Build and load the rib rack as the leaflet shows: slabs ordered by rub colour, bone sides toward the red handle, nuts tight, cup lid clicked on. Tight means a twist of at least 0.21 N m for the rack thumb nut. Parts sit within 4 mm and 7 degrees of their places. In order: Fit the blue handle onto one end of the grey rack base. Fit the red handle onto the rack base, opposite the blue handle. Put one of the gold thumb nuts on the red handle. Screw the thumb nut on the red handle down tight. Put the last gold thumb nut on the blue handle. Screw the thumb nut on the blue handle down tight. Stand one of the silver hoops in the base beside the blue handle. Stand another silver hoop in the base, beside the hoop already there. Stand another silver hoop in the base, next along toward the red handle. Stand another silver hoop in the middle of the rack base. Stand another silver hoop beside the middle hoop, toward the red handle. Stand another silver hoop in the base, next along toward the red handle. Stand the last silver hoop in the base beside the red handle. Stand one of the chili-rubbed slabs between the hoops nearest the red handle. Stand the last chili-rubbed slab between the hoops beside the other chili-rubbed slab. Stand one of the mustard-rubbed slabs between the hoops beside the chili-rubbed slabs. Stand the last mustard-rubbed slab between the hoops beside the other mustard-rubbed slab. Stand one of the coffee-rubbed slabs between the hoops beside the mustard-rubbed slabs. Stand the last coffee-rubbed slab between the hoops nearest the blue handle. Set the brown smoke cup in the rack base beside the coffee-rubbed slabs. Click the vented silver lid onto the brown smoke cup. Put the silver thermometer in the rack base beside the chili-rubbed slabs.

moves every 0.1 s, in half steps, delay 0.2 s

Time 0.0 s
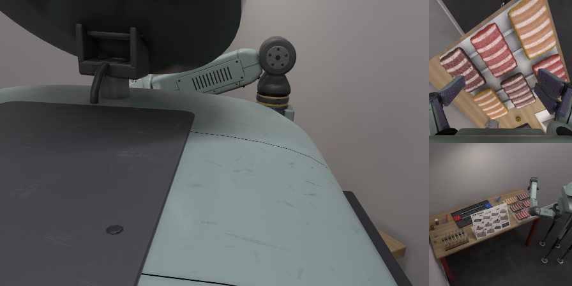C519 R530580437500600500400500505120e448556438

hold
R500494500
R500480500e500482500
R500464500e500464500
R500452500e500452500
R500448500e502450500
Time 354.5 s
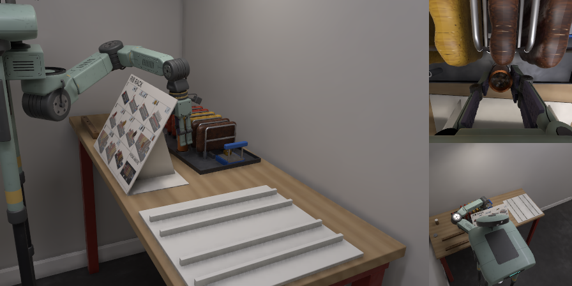C519 R477610576510599506553500415036e405548635

R500512500
R500510500
R500510500
R500508500
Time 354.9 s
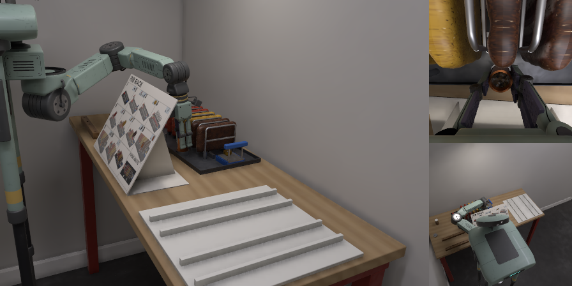C519 R477613576510599506553500415036e406549635

hold
R500502500500502500500
hold
R500502500500500500513
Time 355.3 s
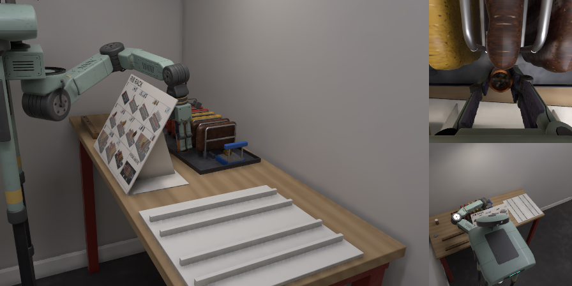C519 R477614576510599507553500415036e406549635

hold
hold
hold
hold
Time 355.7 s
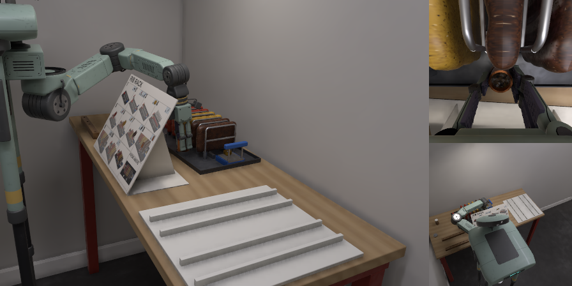C519 R477614576510599507553500415046e406549635

hold
R500472500
R500440502e493480496
R499414504500496500500e499492498
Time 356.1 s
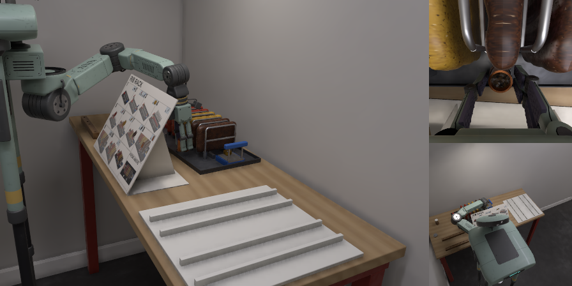C519 R477612576510599506553500415050e405549635

R496404507500490500500e497490497
R489398520500486500500e483472496
R479398536500482500503e466458498
R465412557500482500500e447468507
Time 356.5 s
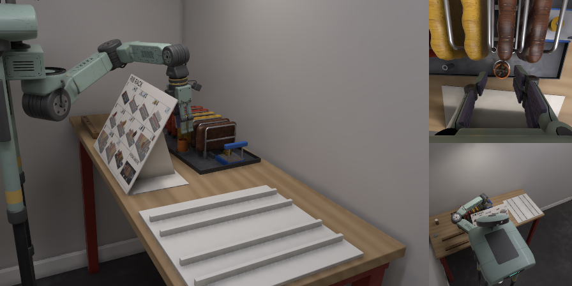C519 R476593579510599507558500418050e403545634

R456434576502480500504
R449464588501478502500
R443482595500478502500
R441500599500478500500
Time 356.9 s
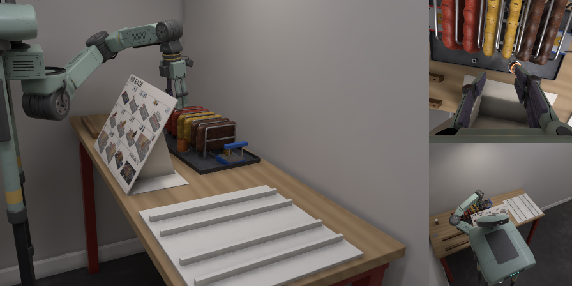C519 R466578596509599509570500429054e389540637

R443510597500478500500
R443520597501480502500
R443526595501484502503e424534514
R444532593502484500500e421534509
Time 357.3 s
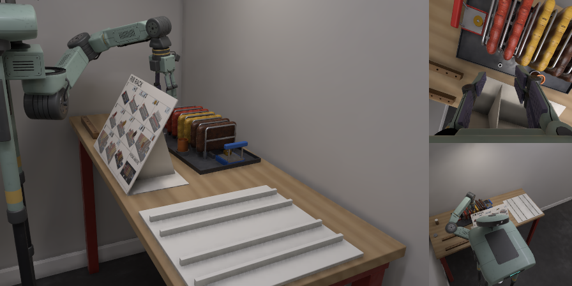C519 R455580614508599509579499439054e370544642

R443536595500484500500e413510495
R444536593500486500500e418504490
R444538593502486500500
R444540593502486500500
